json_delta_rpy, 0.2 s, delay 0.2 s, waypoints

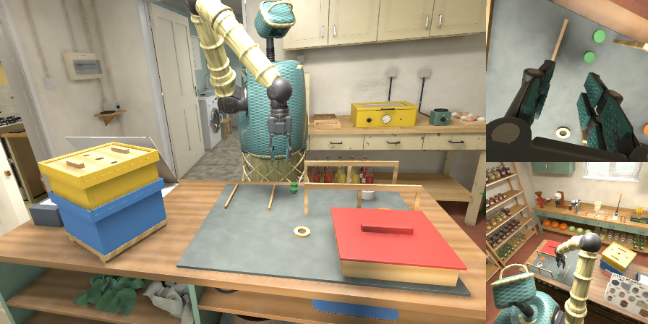R 577 17 178, -1 -1 -100, 4 100 -1, 42. Base. Camera 1518 -20 497, -94 -10 -34, -8 99 -7

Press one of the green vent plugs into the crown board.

{"arm": {"position": {"x": -21.1, "y": 48.2, "z": -63.2}, "rotation": {"roll": 0.3, "pitch": -0.4, "yaw": -3.7}}, "base": {"forward": 0.0, "left": 0.1, "turn_left": 0.0}}
